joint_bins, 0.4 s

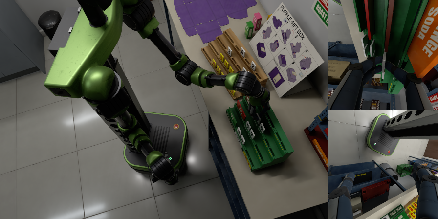R joints 42 -12 135 4 -110 -162, 279 -346 925, -17 46 -87, -52 71 48, 126, tips 0 -75 146, 12 74 147, -12 74 147. L joints -26 35 89 -18 -87 -127, 665 -65 1041, 10 -32 -94, 91 42 -4, 1, tips 0 10 144, 12 -8 147, -12 -8 146. Torso joints 634. Base. Camera 497 -622 2210, -22 41 -89, 97 19 -15

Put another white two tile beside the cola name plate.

128 128 128 128 128 128 255 128 128 128 128 128 128 128 128 128 126 131 121 124 128 128 0 128 128 128 128 128 128 128 128 128 128 128 128 128
